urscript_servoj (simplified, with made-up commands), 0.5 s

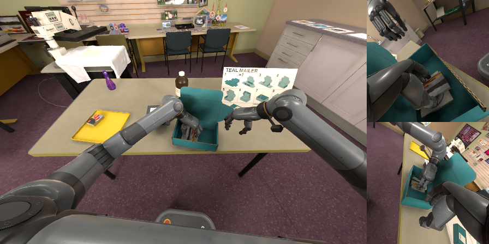R joints 17 65 -15 128 82 -70 -16, 489 -192 871, 1 0 -100, 46 89 1, 42, tips 17 18 123, 26 76 124, 6 76 125, -15 76 121. L joints 38 28 -39 94 74 -76 -47, 534 4 751, 1 -2 -100, 9 100 -2, 48, tips 17 -12 124, 26 -77 125, 6 -78 125, -14 -42 56. Torso joints 557. Base. Head 6 49. Camera 126 8 1309, 66 6 -75, 10 -100 0
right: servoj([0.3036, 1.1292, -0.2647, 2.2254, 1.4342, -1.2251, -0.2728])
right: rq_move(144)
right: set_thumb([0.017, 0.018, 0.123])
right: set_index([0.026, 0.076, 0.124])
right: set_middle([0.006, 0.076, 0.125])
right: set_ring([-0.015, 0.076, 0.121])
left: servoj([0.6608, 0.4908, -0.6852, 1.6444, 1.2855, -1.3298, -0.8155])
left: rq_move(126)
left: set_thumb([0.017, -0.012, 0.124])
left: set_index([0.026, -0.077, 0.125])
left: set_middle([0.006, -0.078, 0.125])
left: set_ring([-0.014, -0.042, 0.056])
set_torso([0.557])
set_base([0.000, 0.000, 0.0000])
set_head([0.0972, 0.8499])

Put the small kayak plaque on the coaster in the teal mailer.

right: servoj([0.3034, 1.1298, -0.2632, 2.2264, 1.4352, -1.2258, -0.2722])
right: rq_move(143)
right: set_thumb([0.017, 0.017, 0.123])
left: servoj([0.6670, 0.4988, -0.6777, 1.6631, 1.2917, -1.3465, -0.7970])
left: rq_move(113)
left: set_thumb([0.016, -0.010, 0.124])
left: set_index([0.026, -0.080, 0.125])
left: set_middle([0.006, -0.080, 0.125])
left: set_ring([-0.013, -0.043, 0.056])
set_head([0.0949, 0.8494])
